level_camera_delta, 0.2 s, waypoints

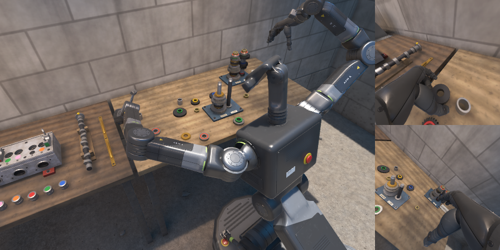R 414 460 1057, 0 100 0, -58 0 82, 96, tips 15 -12 123, 21 106 124, 4 106 125, -13 107 122, -28 104 102. L -378 806 962, 11 87 49, 98 0 -21, 53, tips 15 -1 125, 15 -93 126, 6 -44 74, -10 -40 66, -21 -39 60. Base. Camera 842, -3 67 74, 100 5 0

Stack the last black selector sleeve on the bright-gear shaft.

R500500500 L501505500500500500498t500498500i500501500m500500499r500500500l500499499 B500500500
